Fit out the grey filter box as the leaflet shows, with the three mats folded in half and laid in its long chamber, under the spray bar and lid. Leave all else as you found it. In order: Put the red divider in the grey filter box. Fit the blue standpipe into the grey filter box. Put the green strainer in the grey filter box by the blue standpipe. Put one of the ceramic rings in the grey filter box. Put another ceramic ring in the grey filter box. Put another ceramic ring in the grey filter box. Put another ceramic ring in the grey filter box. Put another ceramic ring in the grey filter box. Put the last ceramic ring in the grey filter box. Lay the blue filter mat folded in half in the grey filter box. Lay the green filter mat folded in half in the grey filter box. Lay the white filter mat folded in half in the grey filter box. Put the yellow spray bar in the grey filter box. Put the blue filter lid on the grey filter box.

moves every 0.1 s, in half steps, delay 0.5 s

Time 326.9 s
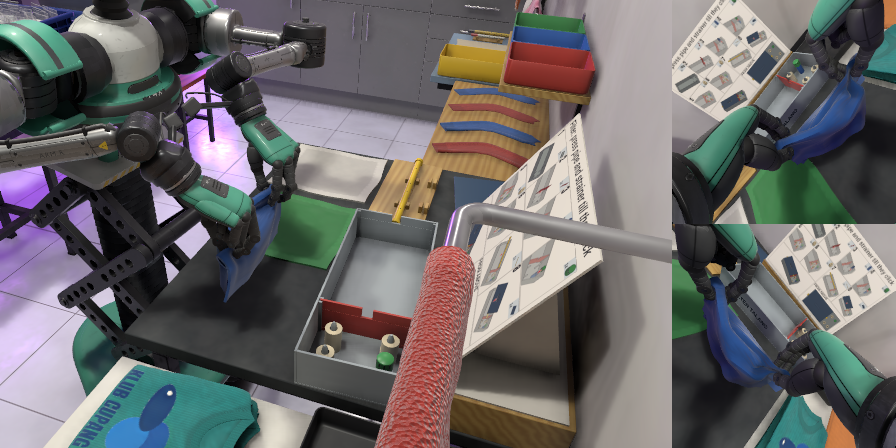C534 R461627413500600500600500504006t516535624i524556626m506555625r490543556l478542551e352588402 L473628454500600500421500561005t516462624i524443626m506440625r490458559l479460554e485587547

Rl500499502
Rr500500501
hold
hold
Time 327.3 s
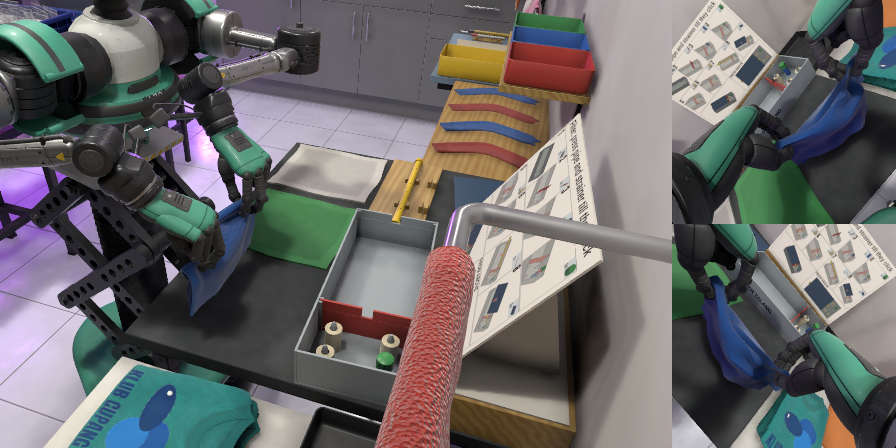C534 R450631410500600500600500502006t516535625i524556626m506555625r490543556l478542551e343586405 L463631450500600500422500562005t516462624i524443626m506440625r490458559l479460554e483588542

R500498500
hold
hold
R500506500 L500506500
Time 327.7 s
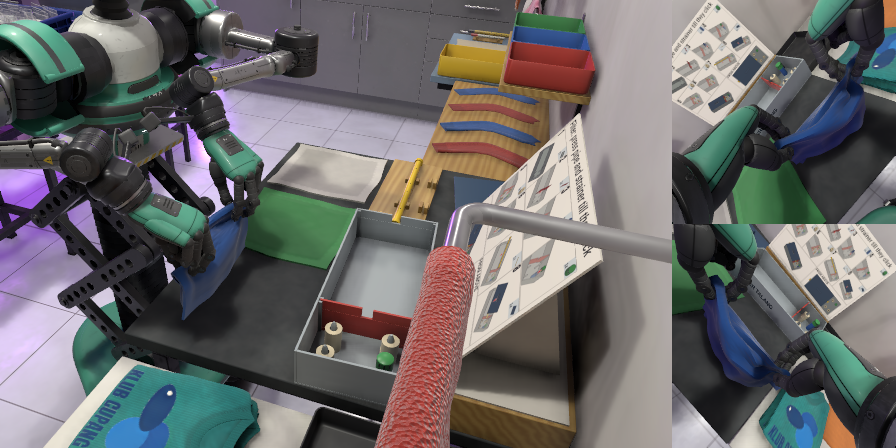C534 R447632410500600500600500502006t516534625i524556626m507555625r490542559l478540554e340585406 L461632449500600500422500562005t516462624i524443626m506440625r490458559l479460554e482588540

R502514500 L502514500
R504526498 L504526500
R506536497 L508534499
R510540497 L513538495
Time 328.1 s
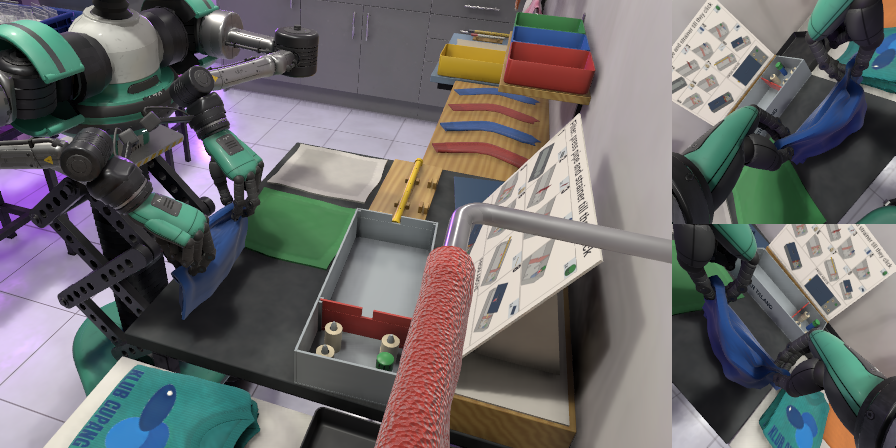C534 R447631410500600500600500502006t516534625i524556626m507555625r490542559l478540554e340586406 L461632449500600500422500562005t516462624i524443626m506440625r490458559l479460554e482588540

R517536496 L517538494t500495498m500503499
R523530494 L523532492t500494498i499504499
R529528491 L529528493t500496499i499503499m500502500r500500499
R533526491 L533524491e502504504
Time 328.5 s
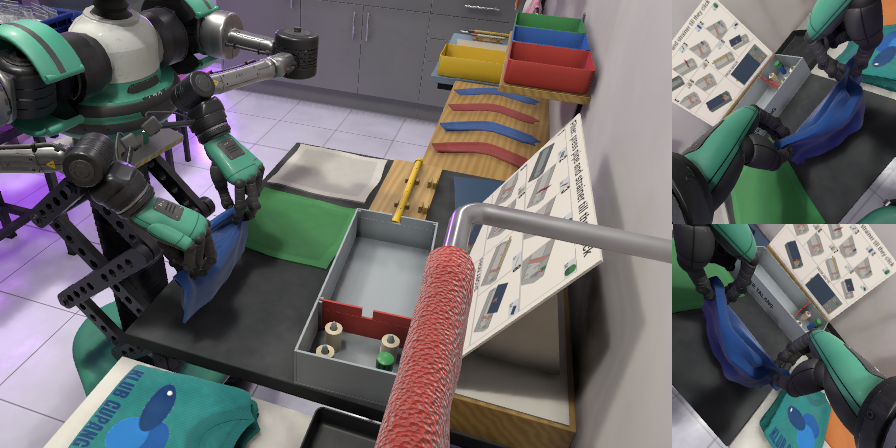C534 R448634409500600500600500502006t516534625i524556626m507555625r490542559l478540554e341586406 L461635449500600500422500562005t516462624i524443626m506440625r490458559l479460554e482589541

R533526489 L535524489i500503499r499500500e502502504
R533524487 L535522487t500494498m500502499
R533522487 L535524489
R535522489 L535522489m500503499
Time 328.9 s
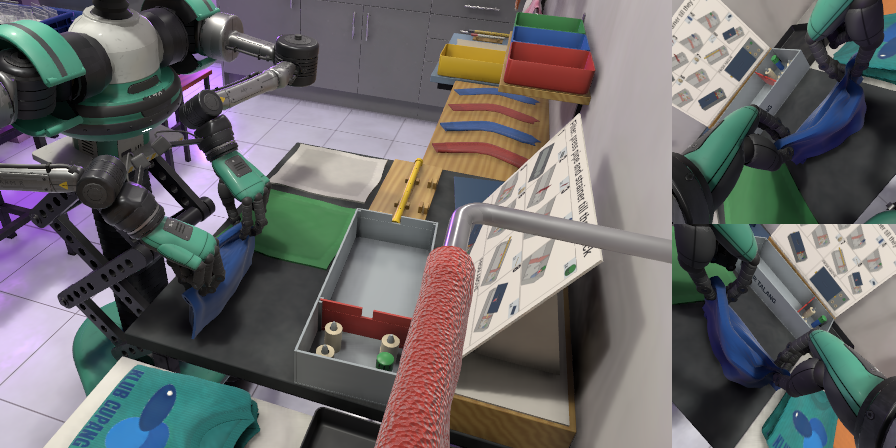C534 R452642408499600500600501502006t516534625i524556626m507555625r490542559l478540554e346588404 L465643448500600500422500562005t516462624i524443626m506441625r490458559l479460554e482594541

R535522489e537508494 L535522489t500495499m500502499r501500500
R535522489 L535520487
R537520488 L535520487
R535522489 L535520487
